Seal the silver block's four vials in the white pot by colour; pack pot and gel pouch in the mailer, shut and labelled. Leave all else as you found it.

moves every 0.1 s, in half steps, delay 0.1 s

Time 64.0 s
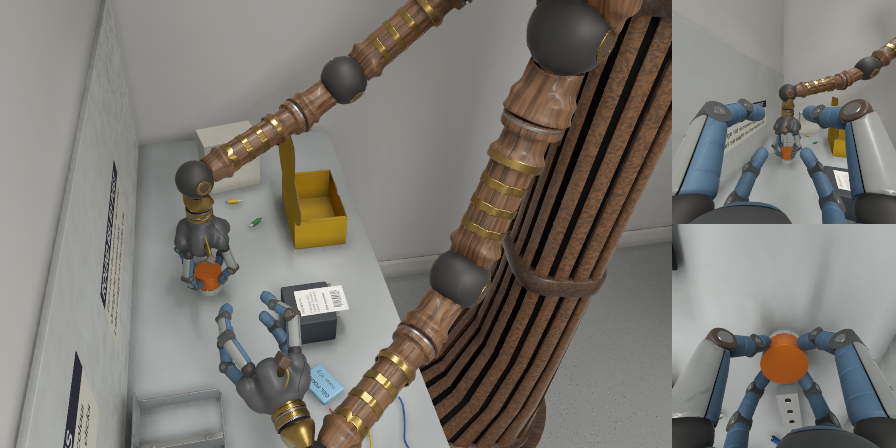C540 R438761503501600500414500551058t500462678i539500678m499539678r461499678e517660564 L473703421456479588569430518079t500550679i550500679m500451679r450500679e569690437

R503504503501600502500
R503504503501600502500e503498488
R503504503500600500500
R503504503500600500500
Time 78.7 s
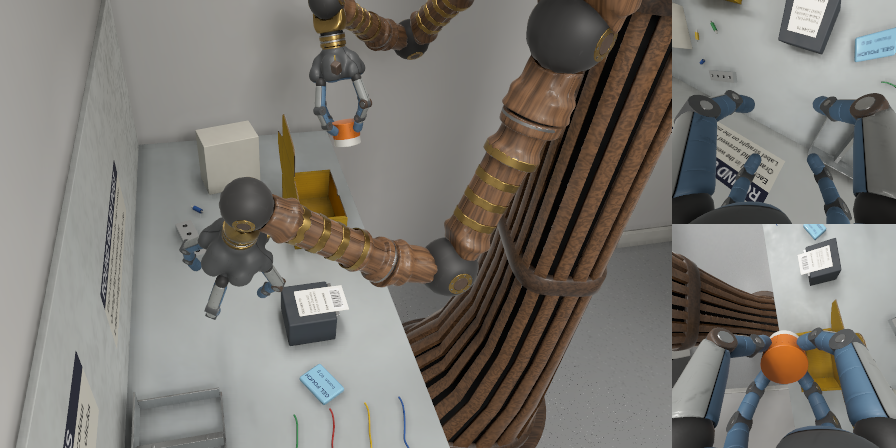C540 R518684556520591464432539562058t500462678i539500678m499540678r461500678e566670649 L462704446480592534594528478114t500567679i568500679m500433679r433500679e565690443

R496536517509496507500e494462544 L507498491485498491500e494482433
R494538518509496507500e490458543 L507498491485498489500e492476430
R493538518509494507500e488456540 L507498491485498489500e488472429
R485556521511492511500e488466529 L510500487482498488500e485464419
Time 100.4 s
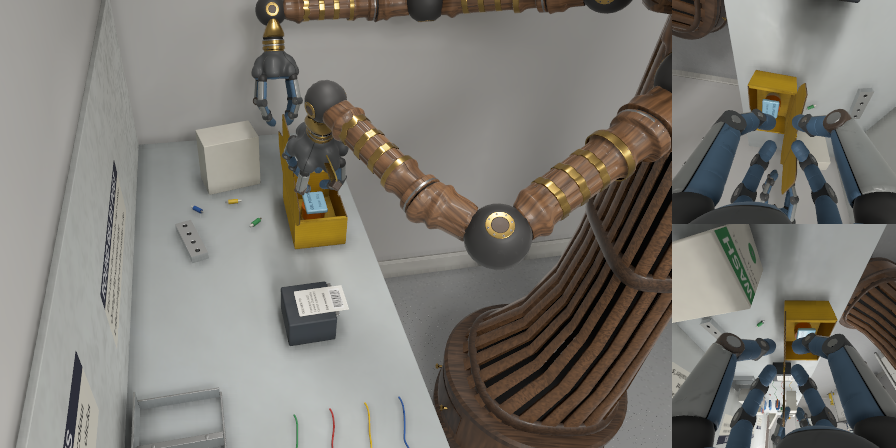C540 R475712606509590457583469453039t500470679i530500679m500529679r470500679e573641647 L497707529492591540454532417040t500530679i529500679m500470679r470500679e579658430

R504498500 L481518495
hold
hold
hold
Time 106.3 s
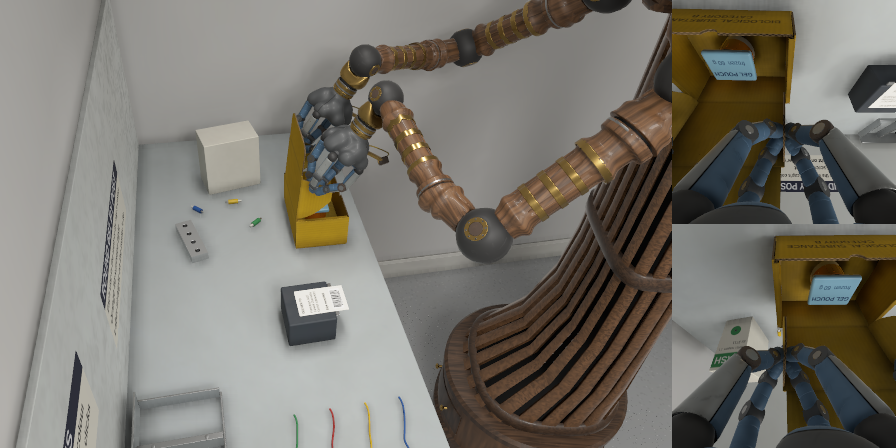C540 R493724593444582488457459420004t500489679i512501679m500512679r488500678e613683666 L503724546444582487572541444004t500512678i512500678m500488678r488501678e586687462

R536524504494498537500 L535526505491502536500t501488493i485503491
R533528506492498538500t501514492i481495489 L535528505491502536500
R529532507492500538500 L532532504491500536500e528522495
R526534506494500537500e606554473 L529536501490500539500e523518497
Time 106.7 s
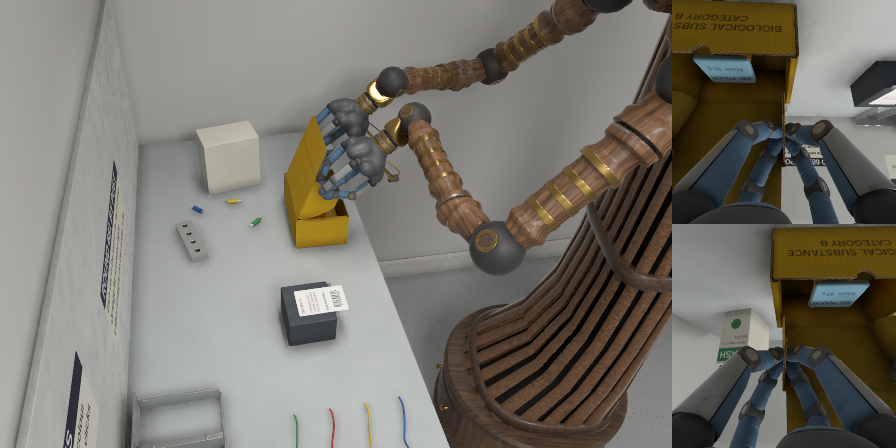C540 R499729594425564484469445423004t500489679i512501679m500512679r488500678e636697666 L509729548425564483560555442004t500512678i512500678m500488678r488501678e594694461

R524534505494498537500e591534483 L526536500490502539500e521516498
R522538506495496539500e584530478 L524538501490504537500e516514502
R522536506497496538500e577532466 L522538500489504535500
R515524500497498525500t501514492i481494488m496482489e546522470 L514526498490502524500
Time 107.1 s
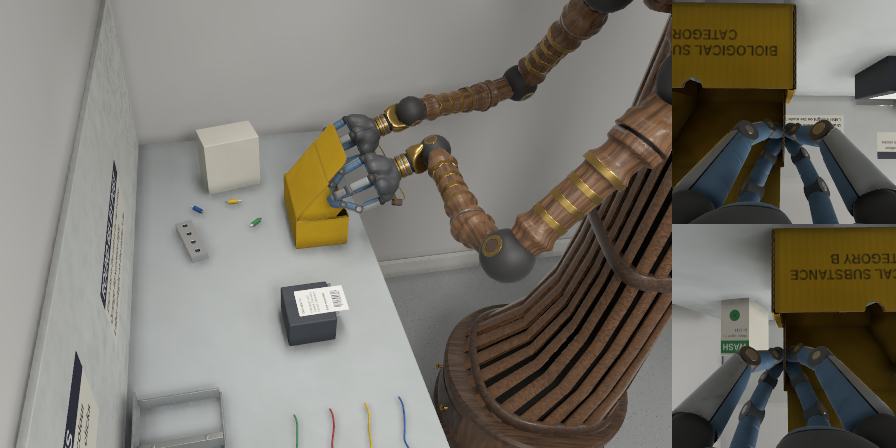C540 R504735596410539481488435425004t500489679i512501679m500512679r488500678e658707661 L514735548410539481542565437004t500512678i512500678m500488678r488500678e599698460

Re513508486
R501500497 L501502497500500500500
L501500497
Lt501488493i485504491m496516490
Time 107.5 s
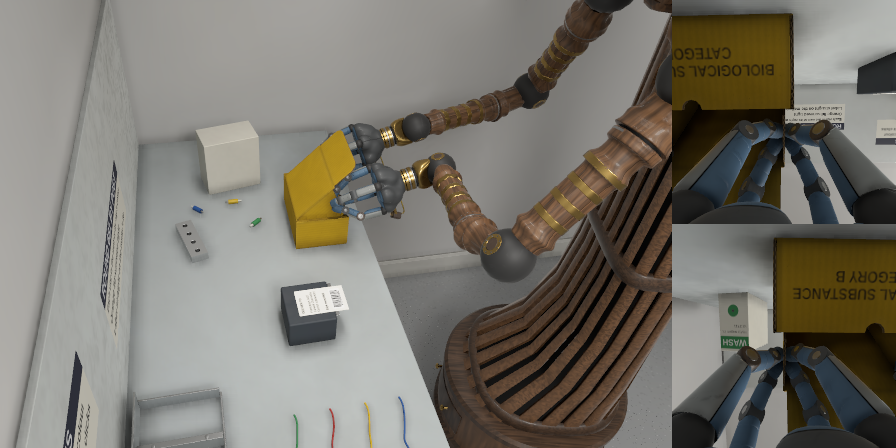C540 R505738596407529479495433426004t500489679i512501679m500512679r488500678e664709657 L515738548406529481534567434004t500512678i512500678m500488678r488500678e599699461

hold
hold
R501498497
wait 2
Rt500498499i503500500m500503500r497500500
Rt500496500
Rt500496500i503500500m500503500r497500500
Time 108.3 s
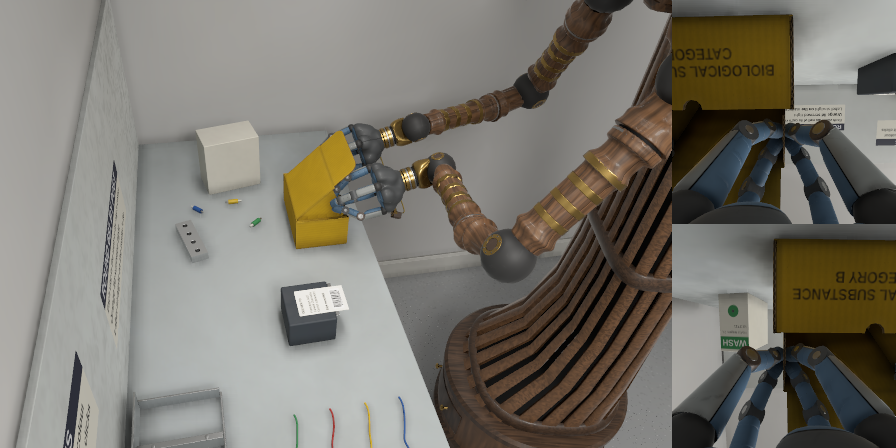C540 R505738596407529479495433426005t500489679i513501679m500513679r488500678e664709657 L515738548406529481534567434004t500512678i512500678m500488678r488501678e599699461

Rt500495500i503499500m499503500r497501500
Rt500495500i503499500m499503500r497501500 Lt501488493i485505491
Rt500495500i503500500m500503500r497501500
Rt500495500i503500500m500503500r497500500
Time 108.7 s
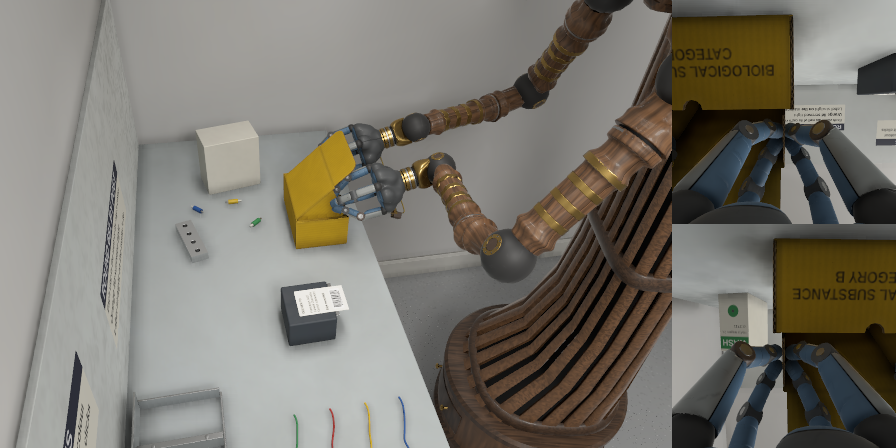C540 R505738596407529479495433426014t500483679i516500679m500516679r484500678e664709657 L515738548406529481534567434004t500512678i512500678m500488678r488501678e599699461

Rt500495500i503500500m500503500r497500500
Rt500495500i503500500m500503500
Rt500495500i503500500m500503500
Rt500495500i503500500m500503500r499500501
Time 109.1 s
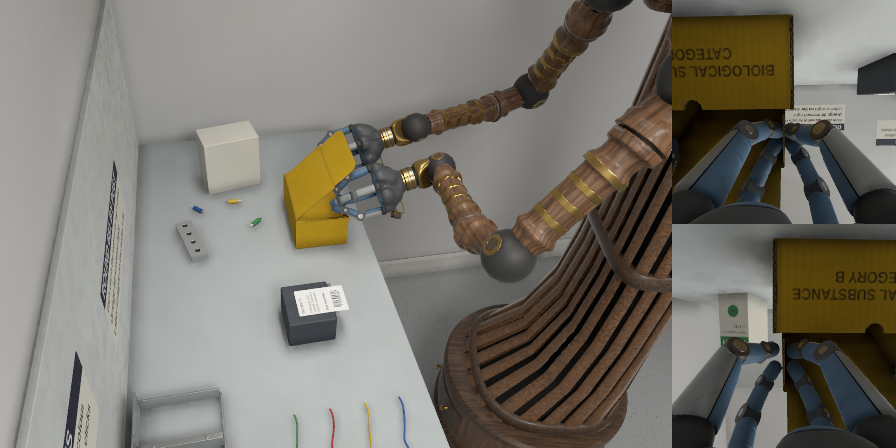C540 R505738596407529479495433426024t500476679i519500679m500520679r481500678e664709657 L515738548406529481534567434004t500512678i512500678m500488678r488501678e599699461

Rt500495500i503500500m500503500
R509494501i507500500m500507500
R539482510501500497500i507500500m500507500
R570466522497502493500i507500500m500506500
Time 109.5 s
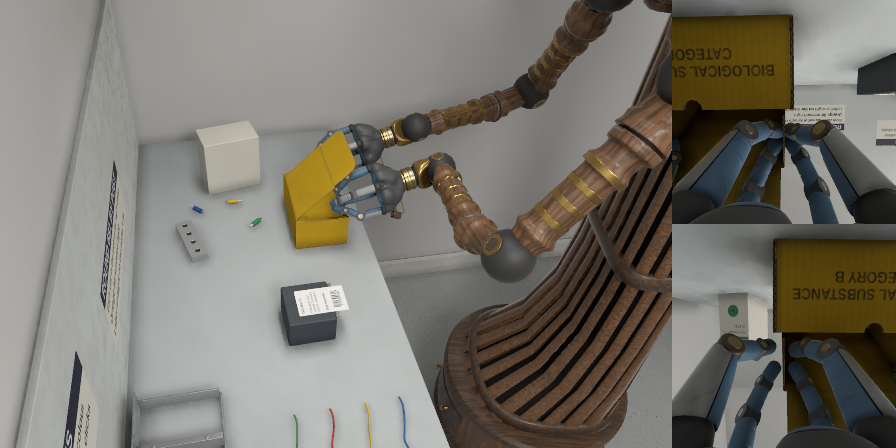C540 R506738596407529479495433426033t500470679i523500679m500523679r480500679e665709657 L515738548406529481534567434004t500512678i512500678m500488678r488501678e599699461

R574444542475510478500i508500500e540458570
R565428557453522461500i509500501m500502500e522448578
R560420564445530452500i510500501e505448569
R556416565445534447500i511500502 Lt501488493i486506491m495516490
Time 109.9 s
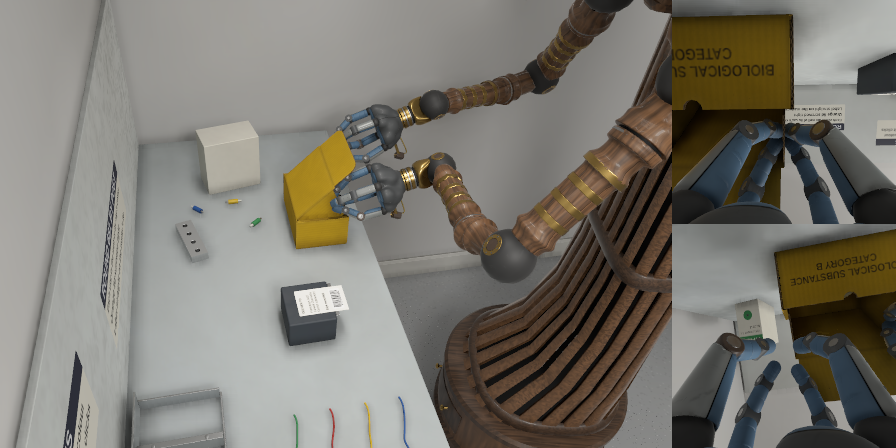C540 R520728605411541481477423440040t500470679i532500679m500529679r480500679e674701670 L516738548406529481534567434004t500512678i512500678m500488678r488501678e599699461

R555414564447540446500i511500502
R554414562450546447500i511500501
R552420552454550448500i511500501e449496502
R544430533459552450500i511500501e425494501
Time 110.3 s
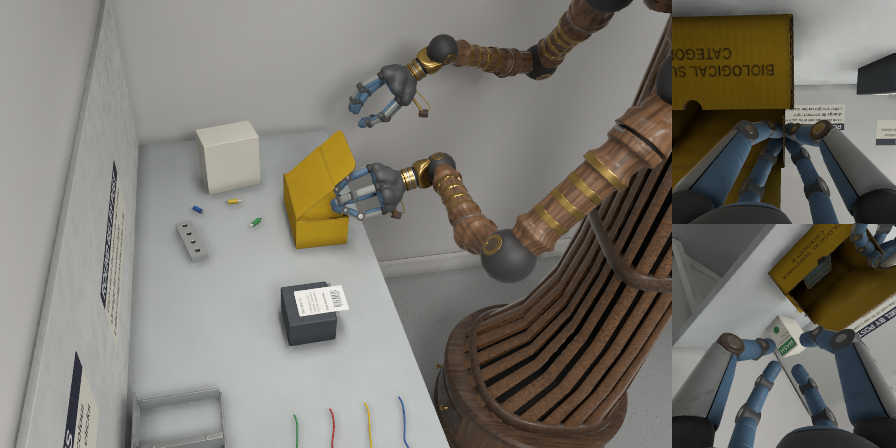C540 R533710620427566484435425487040t500470679i545500681m500530679r480500679e672695678 L516738548406529481534567434004t500512678i512500678m500488678r488501678e599699461

R522454495469548457500i511500500e401488503
R499478457477542466500i511500500e384468514
R488490440480540469500i510500500e378448525
R480494437483540470500i511500500e374436521
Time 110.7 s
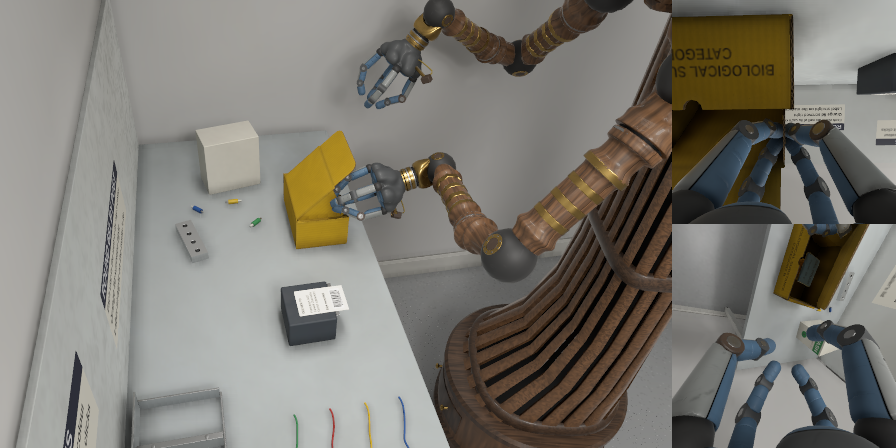C540 R539701621446583488418451530040t500470679i558500682m500530679r480500679e654692679 L516738548406529481534567434004t500512678i512500678m500488678r488501678e599699461

R472494434486540471500i511500499e369432509
R467496432486540473500i510500499e373430497
R464496430488542472500i510500498e373424486
R460496426490548472500i510500498e370416475
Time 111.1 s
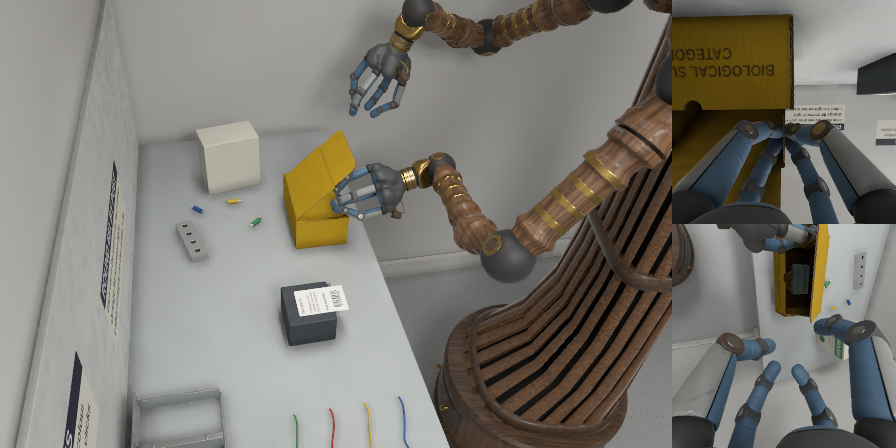C540 R533701607463592492424475559040t500470679i570500681m500530679r480500679e626677681 L516738548406529481534567434004t500512678i512500678m500488678r488501678e599699461

R458496420491552469500i509500498e368410460
R455498415493556468500e370404444
R452498412498560468500e375396429
R458502420499554472500e395404427
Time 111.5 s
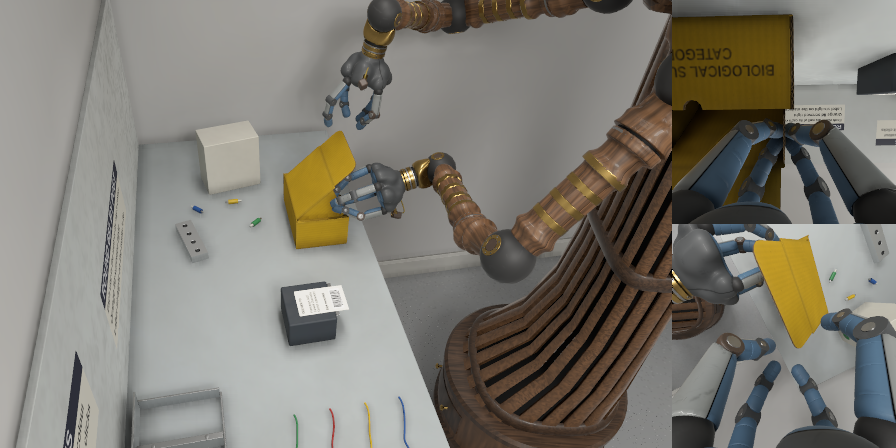C540 R524701590484599497449494586040t500470679i581500679m500530679r480500679e597657672 L516738548406529481534567434004t500512678i512500678m500488678r488501678e599699461

R473514442500540480500e437446444
R493528468500524489500e471490462
R509536490498510496500
R512530502 Li486507492
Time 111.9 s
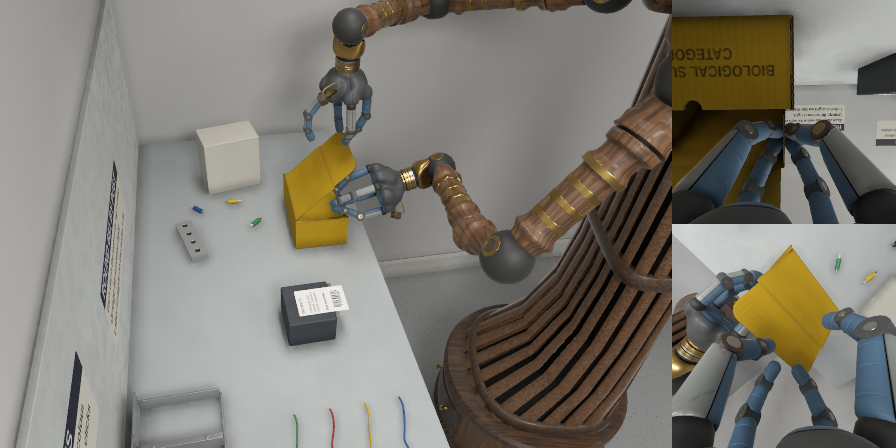C540 R518703577500600501477499597040t500470679i582500679m500530679r480500679e581644659 L515738548406529481534567434004t500512678i512500678m500488678r488501678e599699461

R510516502
Lt501487492r513498492
R502498499500500500500t500501499
hold
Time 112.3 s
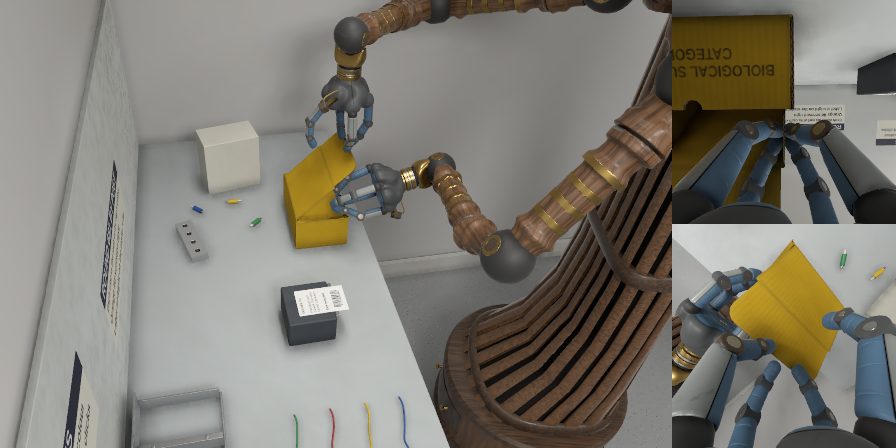C540 R519709577500600500479500598040t500470679i582500679m500530679r480500679e582647660 L515738548406529481534567434004t500512678i512500678m500488678r488501678e600699461

Lt500492495i491504495m497510494r508499495
L504498498t500499499i498501499m499502499r501500499
Lt500501500i501500500m500499500r499500500
Rt500499501 L506498498t500501500i502500500m500499500r499500500
L506498500t500502500i502501500m499498500r498500500
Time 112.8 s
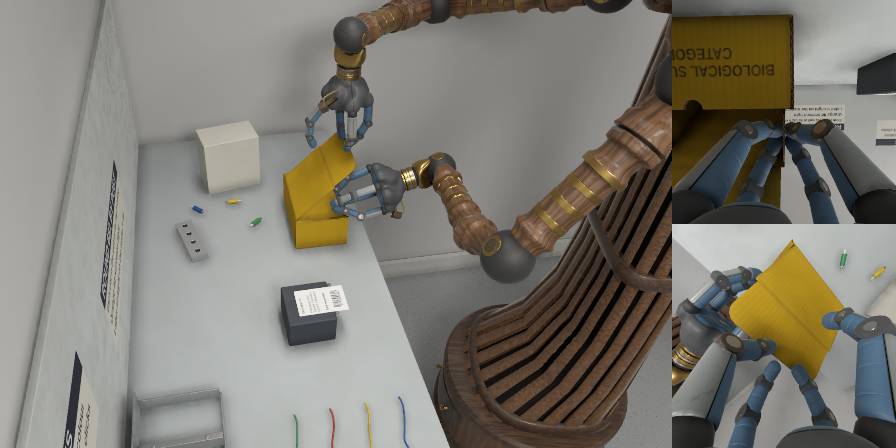C540 R519709577500600500479500598039t500471678i582500679m500530679r480500679e582647660 L516738548406529481534567434007t500514679i514499678m501487679r487501678e600699461

Lt500502500i502501500m499498500r497500500
L509496501t500508500i508501500m499492500r491499500
L523492503t500513500i511500500m499489500r488499501
L538486497502500499500t500510500r491499501
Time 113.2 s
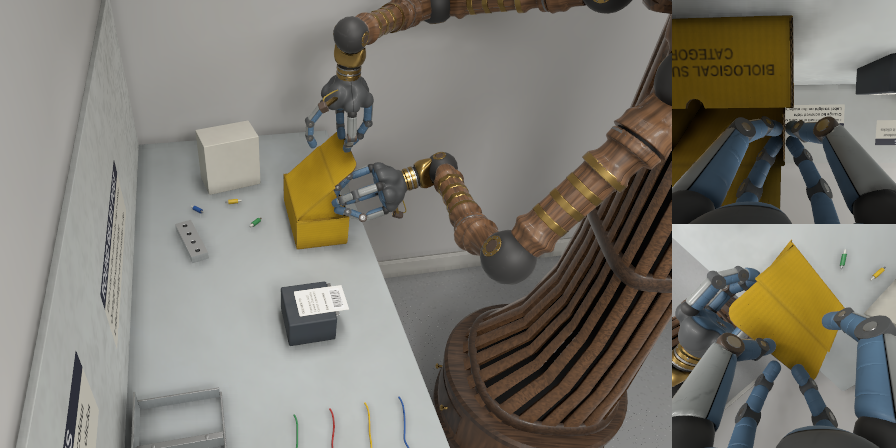C540 R519709577500600500479500598040t500470679i582500679m500530679r480500679e582647660 L517738548406529481534567434017t500519679i518500678m500482678r482501678e600699461

L552480480509500496500t500505500
R503498497m499500500 L552476459518500492500e516494441
L537478434526498489500t500499500m500499500e513480418
L521480417529496488500e524478403
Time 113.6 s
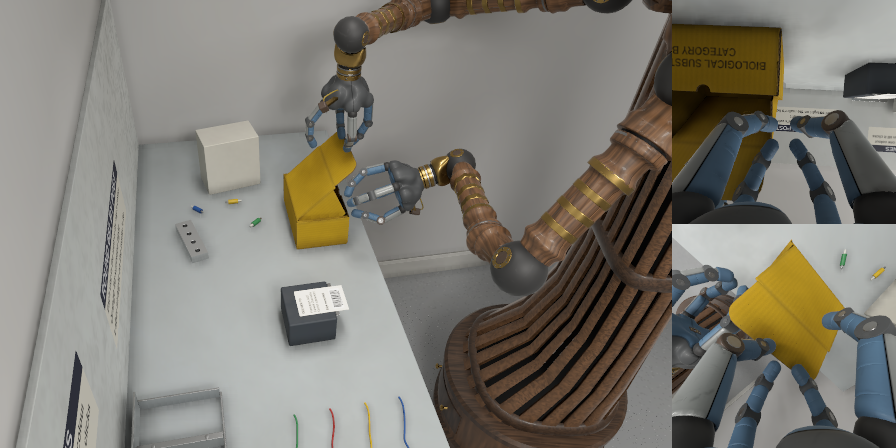C540 R519708577500600500479500598040t500470679i582500679m500530679r480500679e582647660 L528734543408535484537571440032t500526679i526500678m500475679r475500679e604700453

L517482411532496484500e539478397
L516480409533494482500e549476395
L513480408533492482500e555472399
Rm501500500 L497482416536490478500
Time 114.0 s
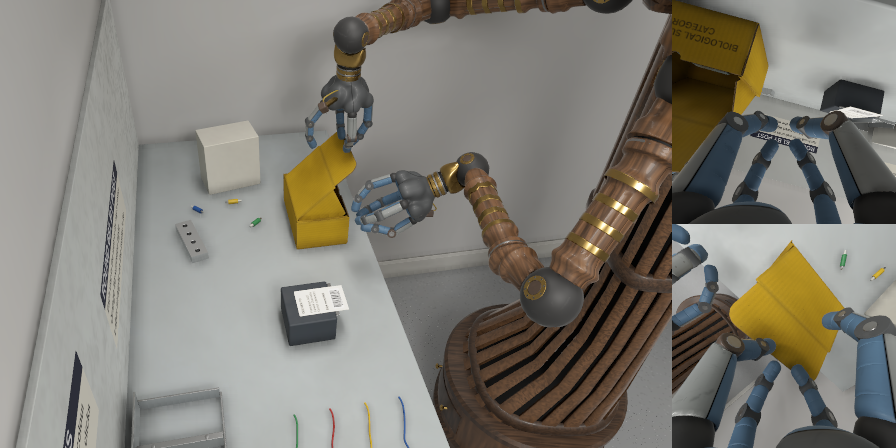C540 R519709577500600500479500598040t500470679i582500679m500530679r480500679e582647660 L531730524413549492548578461031t500525679i526500678m500474679r475500679e612694431

L479484429539490475500
L450486454539488475500
L426488479537486474500e496498500
Rt500500499 L405492505536486472500e460500530
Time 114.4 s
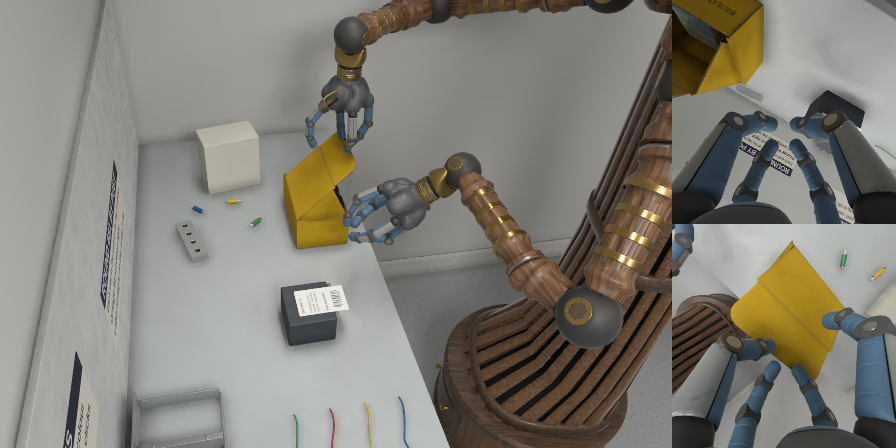C540 R520708577500600500479500598040t500470679i582500679m500530679r480500679e582647660 L526728512422563500562577485031t500525679i526500678m500474679r475500679e622690416

L390494522536484472500e436498549
L384494527534482473500e418490558
Rm499500500 L384494527533482471500e410476560
Rt500500501m498500501 L388498532531482470500e405466564
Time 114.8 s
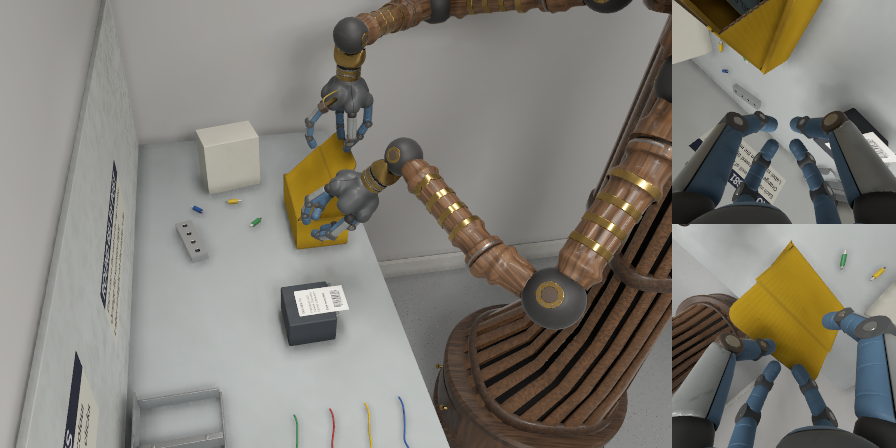C540 R519709577500600500479500598040t500470678i582500679m501530679r480500679e582647660 L500728516440579512580558516031t500525679i526500678m500474679r475500679e610690426

L396502542529480470500e404460571
L413510556528478469500e410460579
Rm499500500 L429516569525478468500e416460590
Rm499500499 L447526585524478468500e425462599
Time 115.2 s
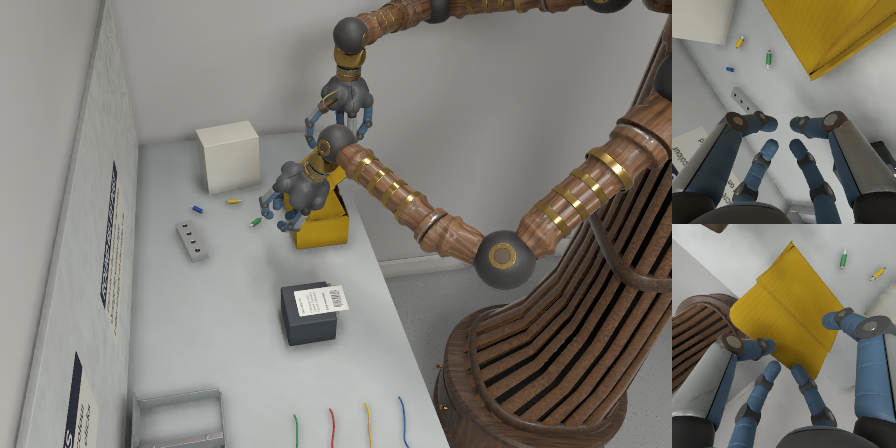C540 R519709577500600500479500598040t500470679i582500679m500530680r480500679e582647660 L479730526459588523587530540031t500525679i526500678m500474679r475500679e589681440

Rm500500498 L463534598521476467500e434464610
Rm500501498 L474536598517478469500e442464615
Rm500501500 L480536591514480470500e451460616
Rt500500499m500500501 L485532578511482476500e458460611
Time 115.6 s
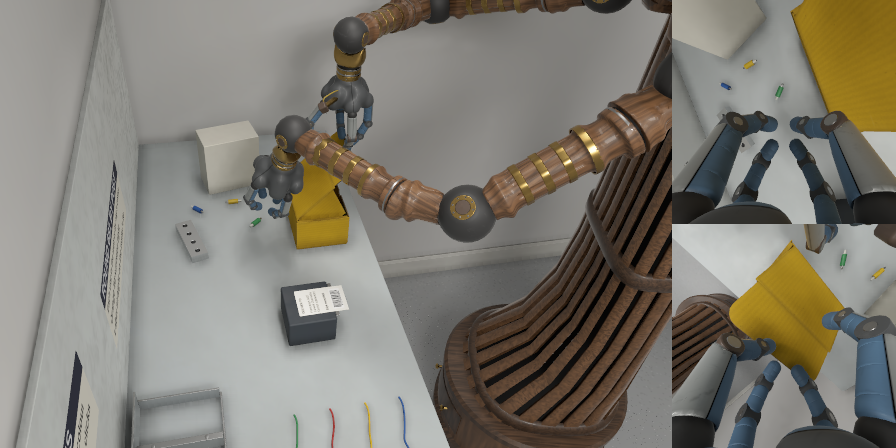C540 R519709577500600500479500598040t500470679i582500679m500530678r480500679e582647660 L471738547478592531582501557031t500525679i526500678m500474679r475500679e575673463

L490528563509484479500
Rm501499501 L492526553506486482500
L494524548505488485500
Rm501500501 L505534533504494490500
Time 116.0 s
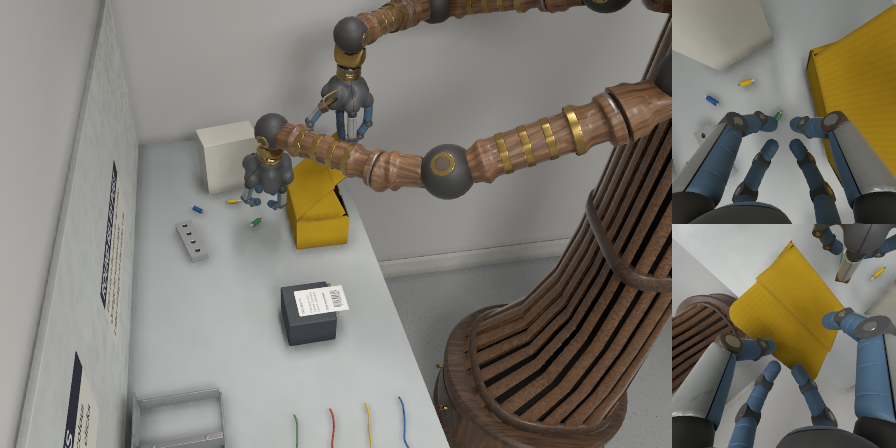C540 R519709577500600500479500598040t500470678i582500679m500530679r480500679e582647660 L468744560489593535575485565031t500525679i526500678m500474679r475500679e568665484

L515544515
Rt500500501m499501501 L521534504
Rm498502500 L522514501
Rm497503500 L517502499
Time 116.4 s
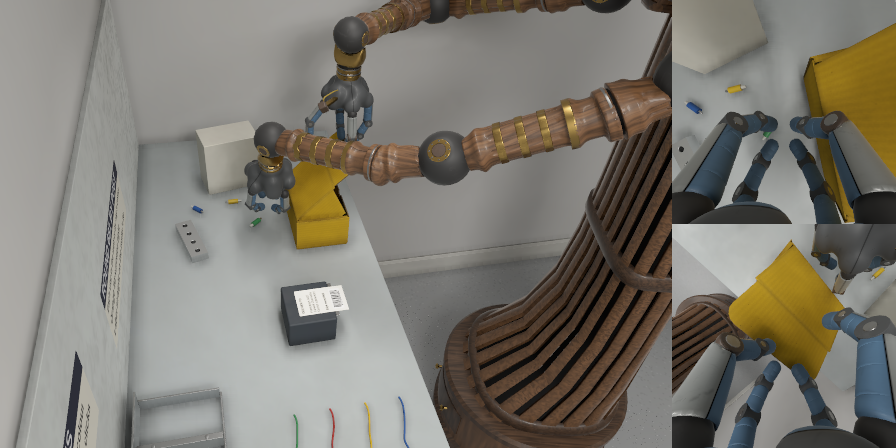C540 R519709577500600500479500598039t500470678i582500679m501529679r480500679e582647660 L470752566493593537572479566031t500525679i526500678m500474679r475500679e568664494

Rm497503499
Rm497502499 L506496498
Rm498500499
R504502500m500499500
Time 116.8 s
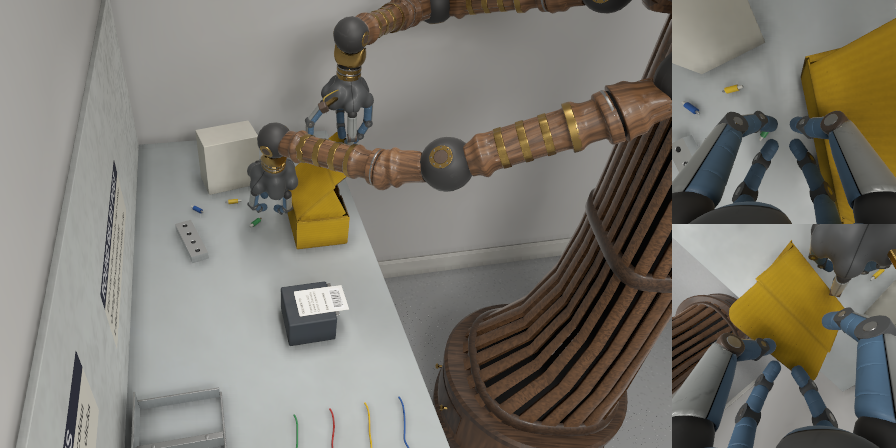C540 R519709577500600500479500598042t500470679i582500679m499531678r480500679e582647660 L472753566492593537572480566031t500525679i526500678m500474679r475500679e569666492

R522518500498500510500m502498500
R540538503496500521500m503497501
R552552504496500526500m504496501e555548542
R551558502496500526500m501499501e558548541
